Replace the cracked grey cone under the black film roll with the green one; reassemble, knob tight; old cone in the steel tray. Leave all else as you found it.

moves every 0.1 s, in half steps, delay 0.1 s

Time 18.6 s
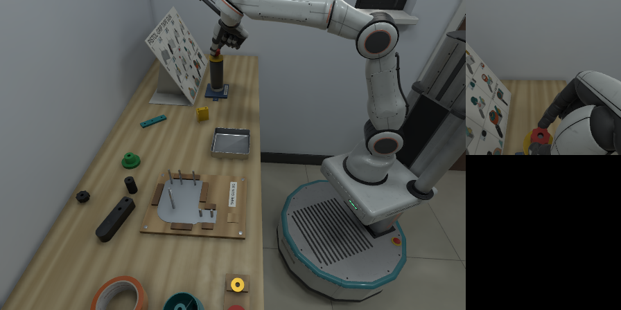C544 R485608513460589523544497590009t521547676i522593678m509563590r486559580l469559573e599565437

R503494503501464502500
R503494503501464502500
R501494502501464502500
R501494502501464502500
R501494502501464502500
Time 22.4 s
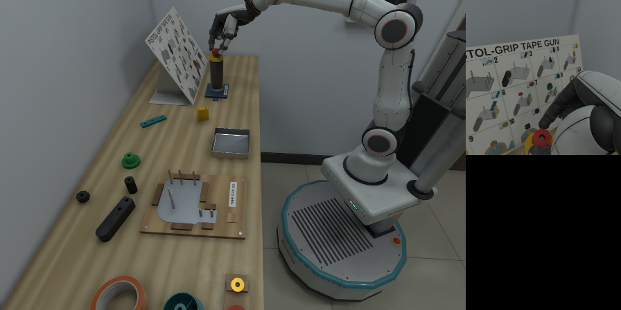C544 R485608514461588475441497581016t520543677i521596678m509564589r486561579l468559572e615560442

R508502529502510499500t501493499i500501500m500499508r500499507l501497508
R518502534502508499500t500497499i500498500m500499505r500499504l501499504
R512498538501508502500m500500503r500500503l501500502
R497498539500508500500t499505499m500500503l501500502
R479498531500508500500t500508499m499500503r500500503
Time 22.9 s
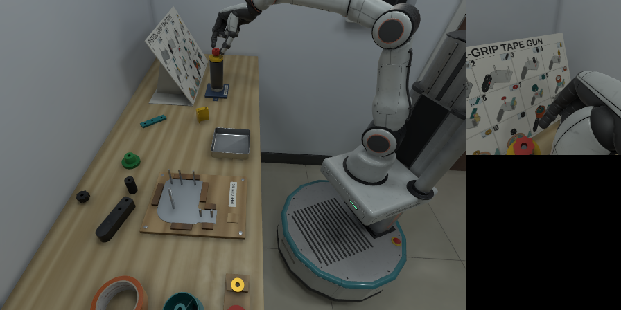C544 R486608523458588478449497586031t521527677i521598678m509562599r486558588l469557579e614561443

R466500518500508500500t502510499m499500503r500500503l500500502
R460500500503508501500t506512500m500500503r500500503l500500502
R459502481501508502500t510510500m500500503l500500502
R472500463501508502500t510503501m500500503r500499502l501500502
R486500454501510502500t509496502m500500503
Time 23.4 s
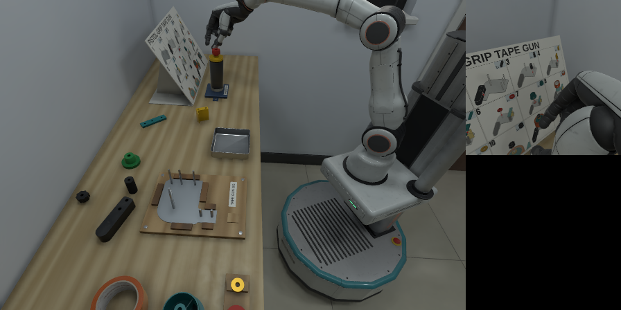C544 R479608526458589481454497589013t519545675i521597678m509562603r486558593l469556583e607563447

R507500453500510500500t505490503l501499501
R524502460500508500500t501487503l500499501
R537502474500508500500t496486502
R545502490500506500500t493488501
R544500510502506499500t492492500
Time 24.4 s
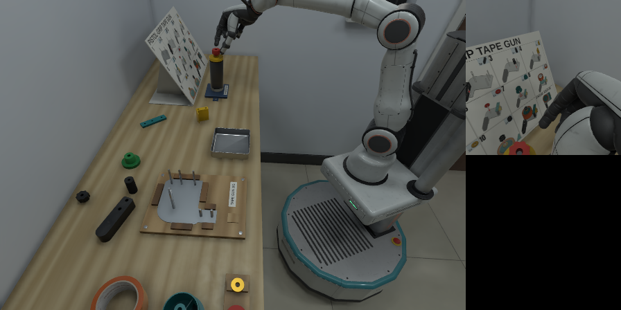C544 R488608525455588488468497595030t517528677i521597678m509562605r486557594l469555584e615560440

R462498507500508500500t504509499
R460498489500508500500t508508500
R466498470501508502500t510503500
R478500457501508502500t511497502
R496500448500508500500t508490503
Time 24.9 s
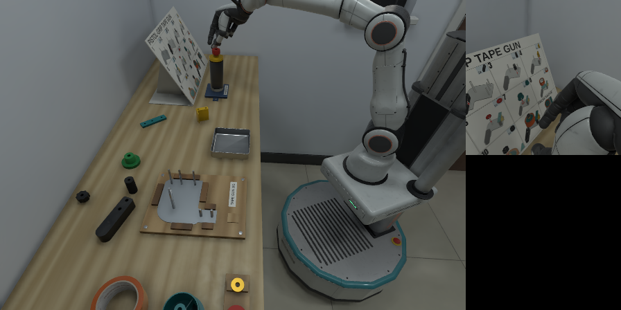C544 R480607525454588490474497596010t520548674i521597678m509562605r486557594l470555584e609562443

R515504452500508500500t503485503
R532504465500508500500t497484503
R542502481500508500500t494486502
R545500501500508500500t492491501
R538498518499506498500t492497500
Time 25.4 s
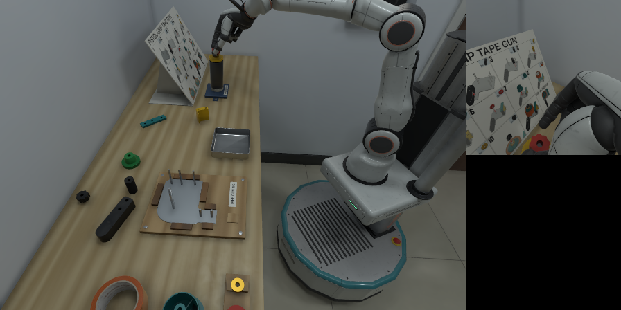C544 R485608517453588494482497598027t526531678i521597678m509562605r486557594l470555584e615559437

R524498532499506498500t496503499
R509498537499506498500t498506499
R491500535500506500500t500507499
R477498530502508499500t501510499
R465500515502510499500t505511499
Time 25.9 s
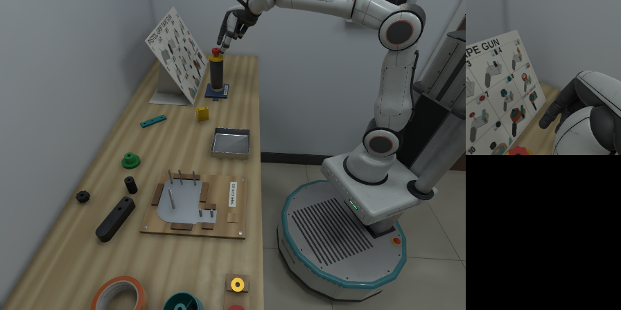C544 R489607525453588496487497599031t514528677i521597678m509562605r486557594l470555584e615559438

R454504497501510502500t510511500
R460500476501508502500t511504500
R471500461501508502500t510497501
R490500453500510500500t506491502
R507502453500508500500t501487503
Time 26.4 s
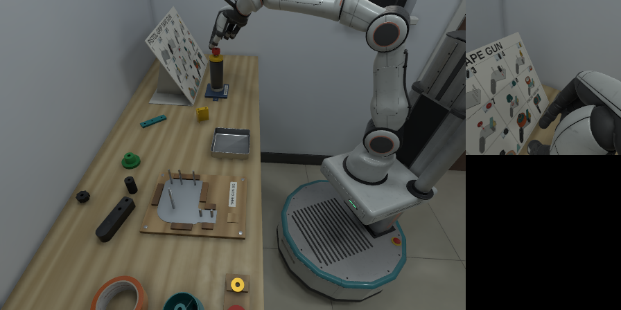C544 R481607523453588500495497600010t527548674i521597678m509562605r486557594l470555584e608562441

R524502460500508500500t496485503
R537502472500506500500t493486502
R544502493500506500500t490490501
R544498510500506500500t491496500
R532498525499506498500t493501500
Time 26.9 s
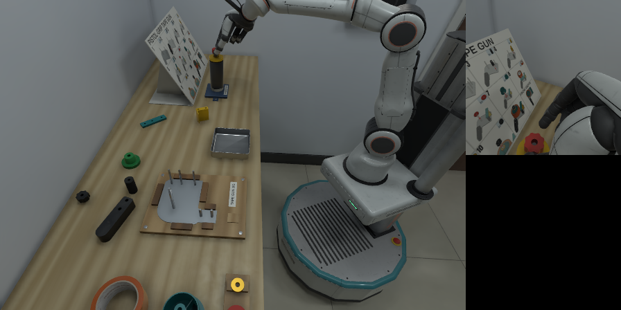C544 R488607517453588504502497600029t523529678i521597678m509562605r486557594l470555584e615559436

R517498534499508498500t496503499
R498500537499508498500t499504499
R484498531502508499500t501506499
R469498521502508499500t504508500
R460498506501508502500t509508500
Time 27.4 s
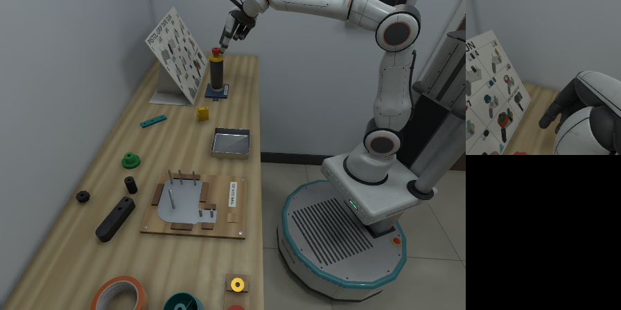C544 R490607526454589507508497600027t511531676i521597678m509562605r486557594l470555584e613560438

R457500486501508502500t513504501
R463500467501508502500t514497502
R478504455500508500500t509491502
R497504450500510500500t502488502
R519502457500508500500t497489501
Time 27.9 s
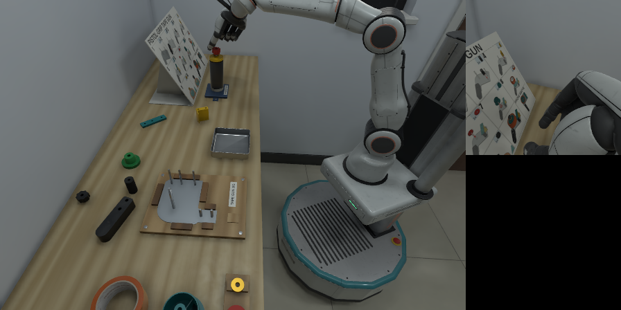C544 R482607521454589510515497599017t529541676i521597678m509562605r486557594l470555584e605562440

R530498466500506500500t495493501
R521496476500504500500t495496500
R505498479t495499500
R497500486t497503500
Rt498504500
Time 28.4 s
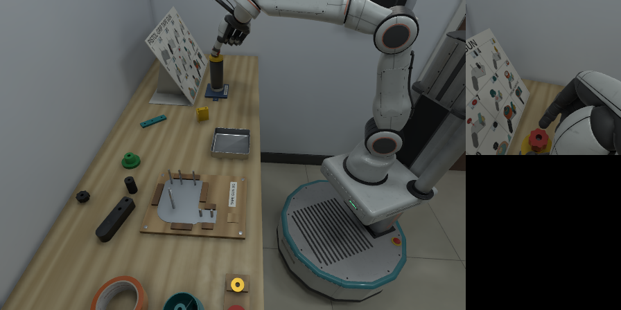C544 R486607514455588512520497598026t522532677i521597678m509562605r486557594l470555584e610560436

hold
hold
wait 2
R502500499
hold
R502500499
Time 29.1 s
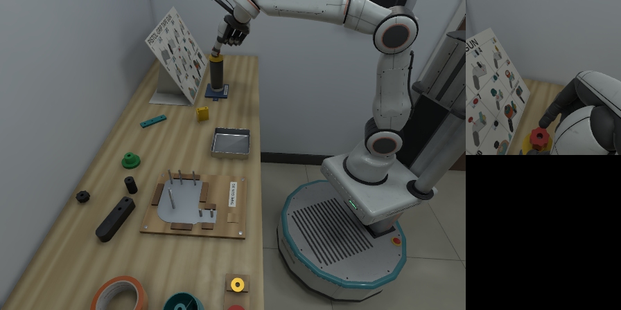C544 R485607513455589512519497598023t521536677i521597678m509562605r486557594l470555584e609561436

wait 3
R502498499500498500500
R500496500500496500500t500504500i500496500
R500494500500496500500t500506500i500494500
R503494501501496502500t500506500i500494500
Rt500506500i500494500
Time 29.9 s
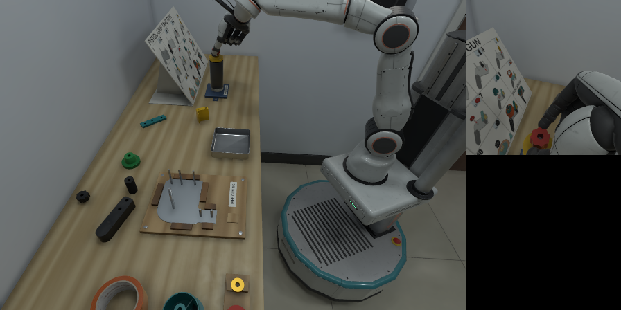C544 R485607513455589511517497599016t521540677i522593678m509562605r486557594l470555584e610560436

Rt500505500i500494500
Rt500504499i500495499
Rt501510497i502489497m500500496r500501497l501501497
Rt501516495i503483494m500499495r500500496l501501496
Rt501518494i503482494r500500496
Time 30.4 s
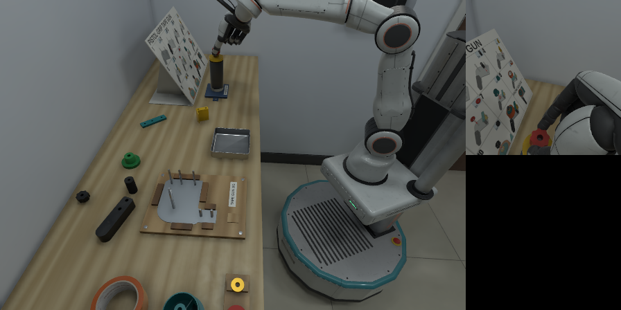C544 R485607514454588510516497599012t521543677i522590679m509562603r486557592l470556583e611560435

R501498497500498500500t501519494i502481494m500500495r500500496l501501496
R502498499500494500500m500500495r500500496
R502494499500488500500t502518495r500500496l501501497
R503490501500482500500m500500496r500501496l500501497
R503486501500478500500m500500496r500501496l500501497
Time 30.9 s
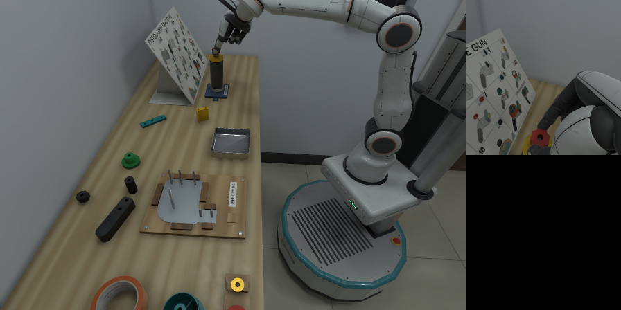C544 R485606514454588507510497599011t521543676i521590678m509561596r486557586l470557577e612560435

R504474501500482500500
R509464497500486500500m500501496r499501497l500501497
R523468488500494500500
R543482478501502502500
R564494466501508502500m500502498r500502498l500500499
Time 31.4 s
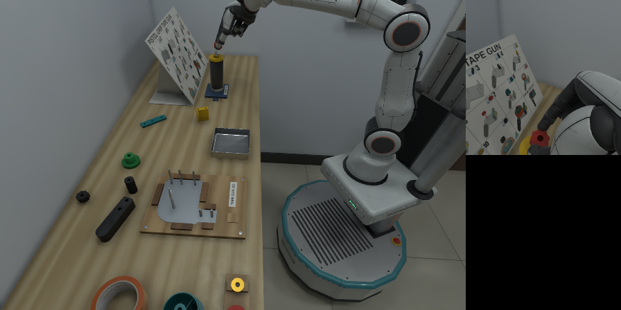C544 R488600512454589502498497600012t521543676i522590678m510563590r486558581l469559573e616559435

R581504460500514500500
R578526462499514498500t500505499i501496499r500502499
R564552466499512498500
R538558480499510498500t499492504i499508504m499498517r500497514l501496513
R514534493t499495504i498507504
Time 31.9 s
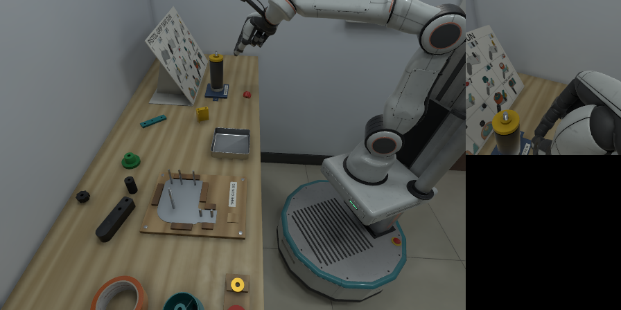C544 R507607503453588507509496600000t522557673i524575675m510564589r486560580l469559573e634556426

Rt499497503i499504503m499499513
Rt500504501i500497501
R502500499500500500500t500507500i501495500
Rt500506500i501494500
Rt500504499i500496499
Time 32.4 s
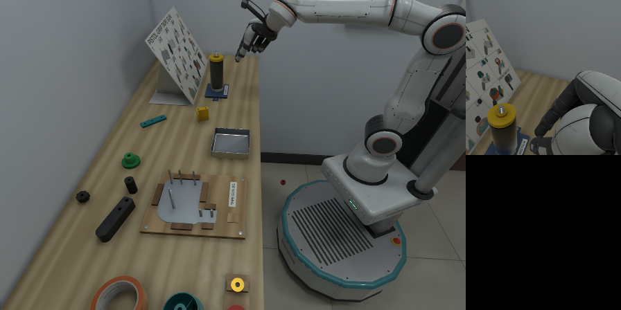C544 R508610503453588508510496599000t522557677i523578679m509562606r486557593l470555585e636556426

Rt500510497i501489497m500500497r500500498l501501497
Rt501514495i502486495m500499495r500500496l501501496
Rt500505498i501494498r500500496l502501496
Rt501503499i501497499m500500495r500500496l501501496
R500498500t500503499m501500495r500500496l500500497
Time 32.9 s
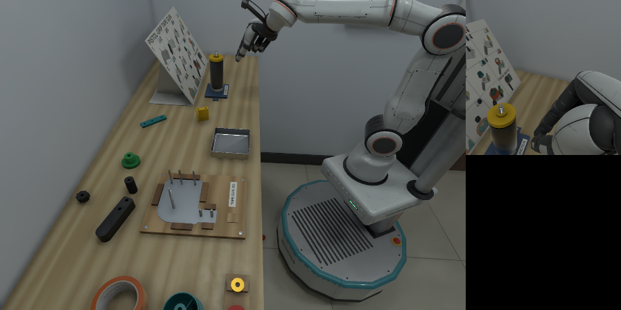C544 R508610503453588508510496599000t521558677i523575678m509561601r486557590l471556581e636556426

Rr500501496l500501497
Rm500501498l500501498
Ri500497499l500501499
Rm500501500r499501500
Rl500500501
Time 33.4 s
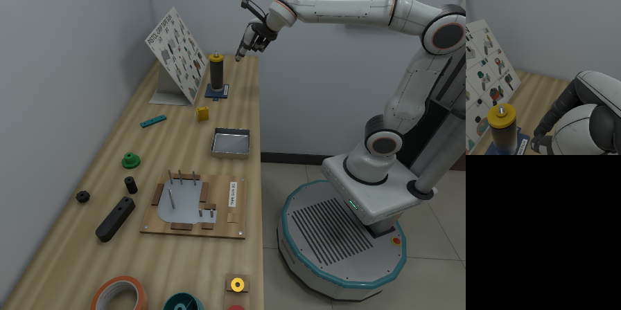C544 R508610503453588508510496599000t521558677i523576678m509562596r486558585l470558577e636556426

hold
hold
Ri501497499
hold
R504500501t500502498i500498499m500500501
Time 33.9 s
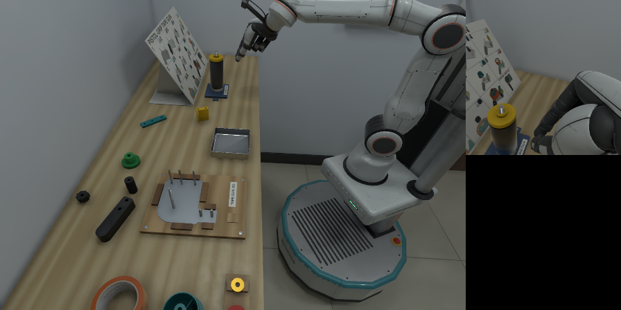C544 R508610503453588508510496599000t521558677i524576678m509562596r486559586l469558578e636556426

R513502502497502499500t500493500i499507501m500499503r500499503l501499502
R527502505490506495500t500479500i498521501m499499507r500499506l501498504
R548506510484508491500t500474500i498525500m499500508r500499507l501498505
R565510515479510488500t500480500i499519499m500499504r500499504
R576514517474514486500t500491500m500500502r500500503l500500503
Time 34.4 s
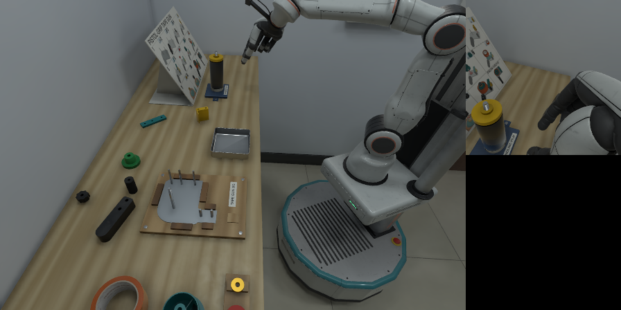C544 R516611504458591502515505599022t521536676i522597679m509562604r486557592l470555583e637557425

R579518521473514484500r500500501
R582520522472514482500
R584522521472516482500
R583526519472516482500
R581530520472514480500
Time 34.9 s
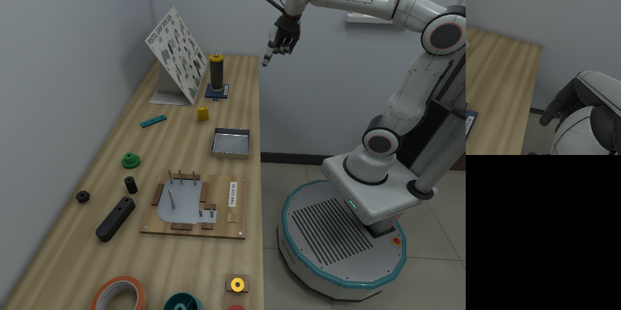C544 R539617508469593483530527591030t521531676i522603678m509562605r486557594l469556585e637557425

R580532522472514480500
R582534522472514482500
R584538521472514482500
R581538520472514482500t500501500
R574538518474512482500
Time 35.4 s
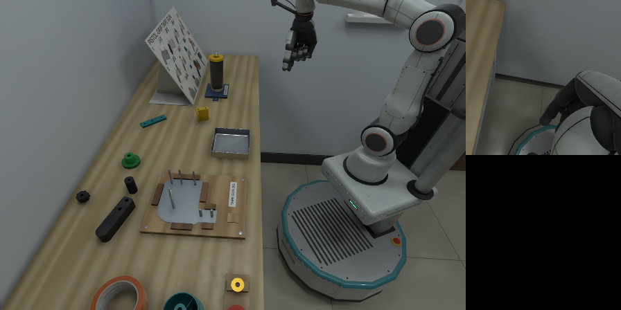C544 R562625513478590462547544577030t521531676i522603678m509562605r486557594l469556585e632557429

R563532516479510484500
R544522510486508490500
R525514506491504493500
R511506502
hold
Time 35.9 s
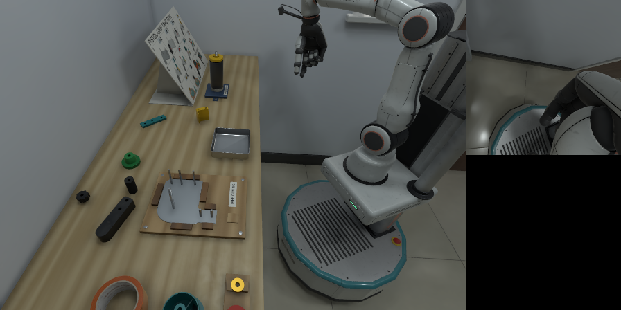C544 R575632515483585450556550566029t521532676i522603678m509562605r486557594l469556585e628557435

R501500497
hold
hold
R500506500e500506500
R500516500e500518500
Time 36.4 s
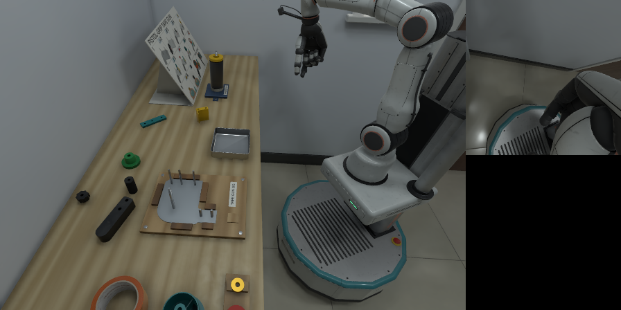C544 R575632515483585450557550566029t521532676i522603678m509562605r486557594l469556585e628557435

R499526498e500528500
R499534498e500536500
R499544498e500540500
R500552500e500540500
R500548500e500540500
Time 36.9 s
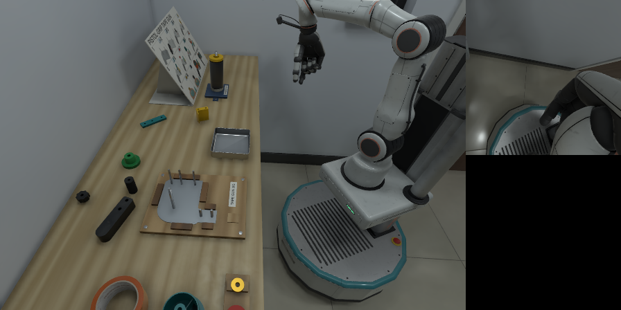C544 R575642515483585450557550566029t521532676i522603678m509562605r486557594l469556585e628565436

R499538498e501540497
R501536497e501540497
R502538499e501540497
R500538500e500540500
R499540498e500540500
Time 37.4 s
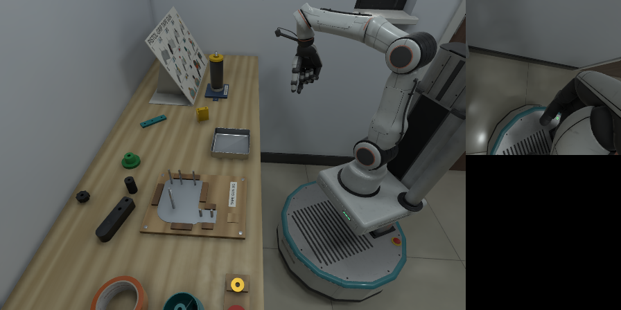C544 R575654515483585450557550566029t521532676i522603678m509562605r486557594l469556585e628576436

R499536498e500540500
R499538498e500540500
R500538500e500540500
R500540500e500540500
R500540500e502540499
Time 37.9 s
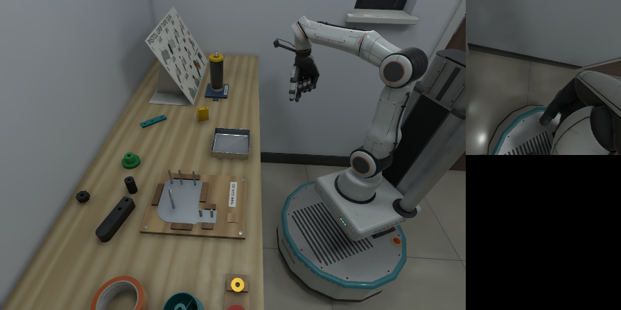C544 R575665515483585450557550566029t521532676i522603678m509562605r486557594l469556585e628587436

R501538497e501540497
R501538497e501540497
R499538498e500540500
R500540500e500540500
R500538500e500540500
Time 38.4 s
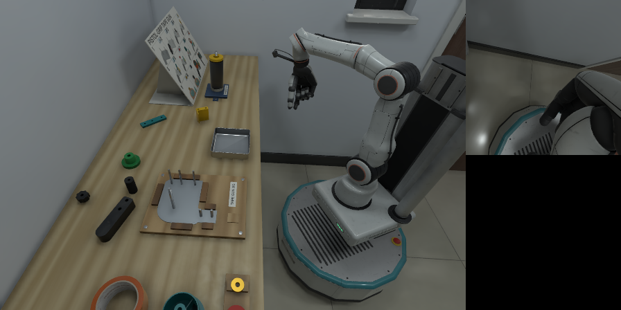C544 R575676515483585450557550566029t521532676i522603678m509562605r486557594l469556585e628598436

R500538500e500540500
R499536498e500540500
R499532498e501540497
R499524498e501538497
R500514500e500524500
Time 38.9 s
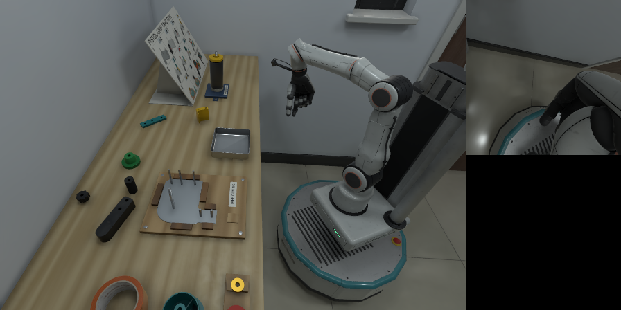C544 R575686515483585450557549566029t521532676i522603678m509562605r486557594l469556585e628609436

hold
hold
R506510500503498497500
R515524501504496492500
R526544501508492487500
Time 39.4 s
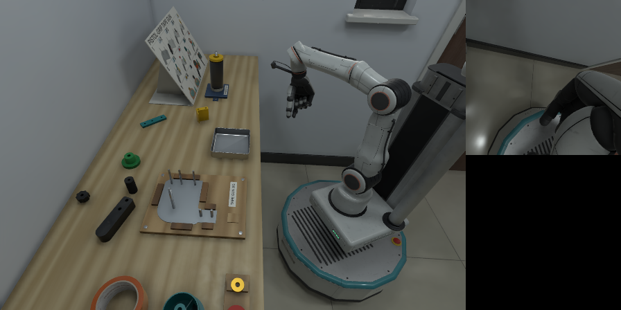C544 R576688516485586451557548567029t521532676i522603678m509562605r486557594l469556585e628612435

R536562504512490481500
R542576504515486478500
R546584505518482474500
R543586502518478472500
R540586499517476475500
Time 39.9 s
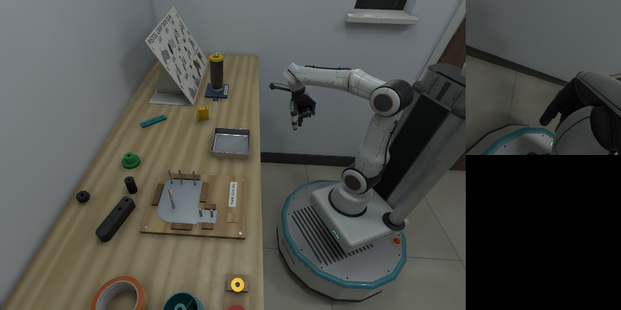C544 R588708517509592461555528579029t521532676i522603678m509562605r486557594l469556585e629612433

R534588494515474476500
R529586492515474476500
R522586490513472478500
R516586486510472480500
R509588484509470478500
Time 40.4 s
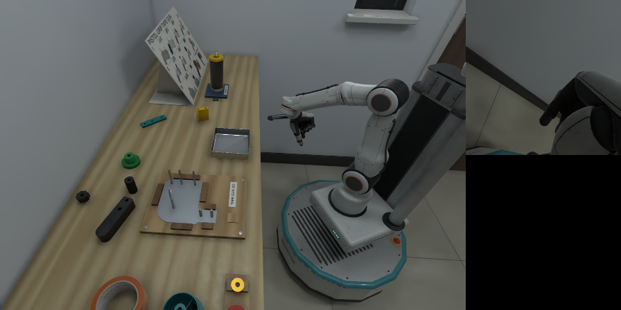C544 R598731516537590478537508593029t521532676i522603678m509562605r486557594l469556585e627612434

R504586482509470478500
R497586480507472478500
R492586477508472480500
R484582478508472480500
R477580478510470480500
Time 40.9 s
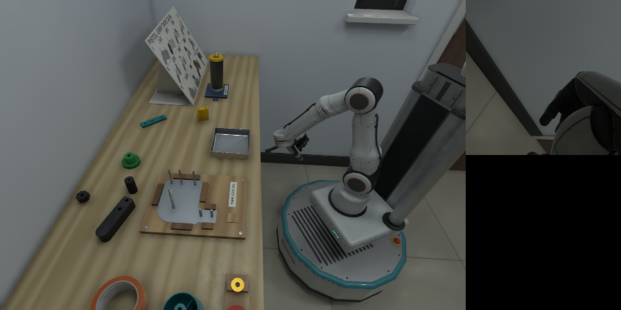C544 R599755512560580497510496599029t521532676i522603678m509562605r486557594l469556585e612616443

R469578479510470481500
R463576479512470485500
R453574476512470487500
R448574472512470487500
R442574468511468490500
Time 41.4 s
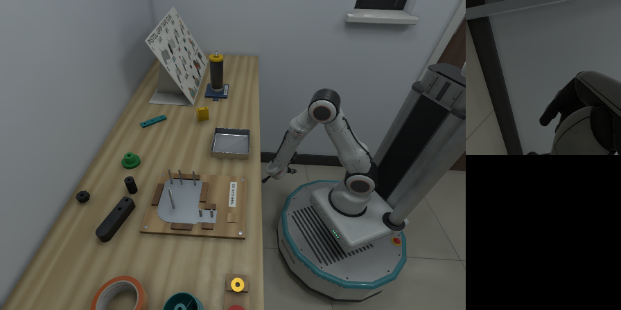C544 R589775508570567525480486597029t521532676i522603678m509562605r486557594l469556585e584631449

R440574462511466490500
R439570454510466492500
R437568448508468493500
R437564442506468494500
R437562436504466492500
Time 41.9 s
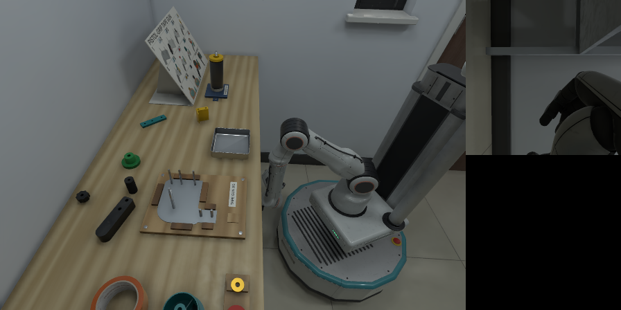C544 R572795497564556553449480584029t521532676i522603678m509562605r486557594l469556585e559655437

R440556428501468491500
R441552423499470492500
R443548418497470492500
R446542415495470491500
R447538411492472490500
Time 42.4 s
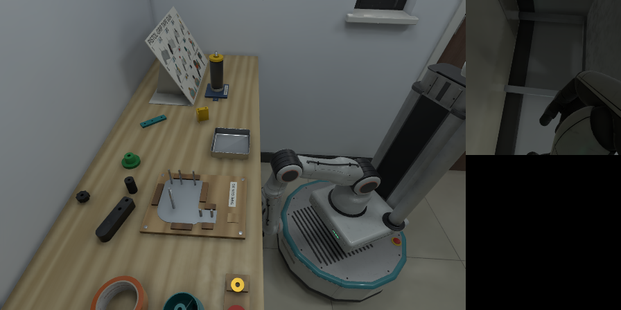C544 R555809478549550571424484564029t521532676i522603678m509562605r486557594l469556585e551673414

R451534411492472488500
R455532410492472488500
R456530407492472490500
R458530407490472491500
R460530406490470491500
